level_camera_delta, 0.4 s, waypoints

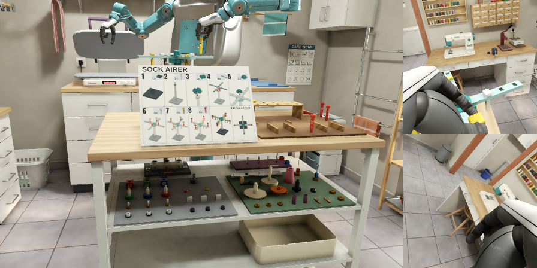R -547 -27 1863, -3 100 -4, -59 -5 -81, 27, tips 15 18 124, 15 76 125, 6 44 75. L -1 -50 1523, -28 81 51, 92 7 39, 5, tips 17 -33 124, 15 -61 126, 6 -45 63. Base. Camera 1208, 1 27 96, 100 -2 0

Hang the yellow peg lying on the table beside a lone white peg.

R500500500500500500499t500500500m500500500 L501512499500501504495t500490497i501512496m500500500 B500500500
